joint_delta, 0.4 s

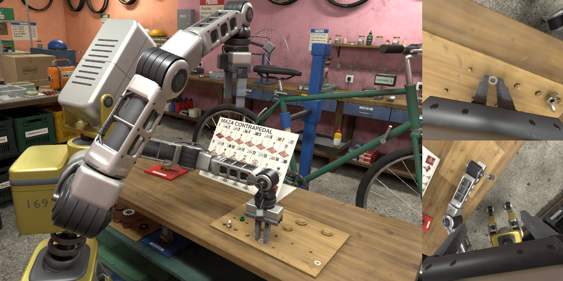R joints 150 -12 -132 39 -16 112 -138, 403 26 497, 0 0 -100, 0 -100 0, 110. L joints 70 14 -76 62 -112 89 -89, 541 80 21, 0 0 -100, -71 70 0, 18. Torso joints 406. Base. Camera 153 -822 661, 21 93 -31, 98 -21 3

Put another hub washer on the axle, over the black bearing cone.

R501500500501500500500500 L515506505517510519509482 B500500500
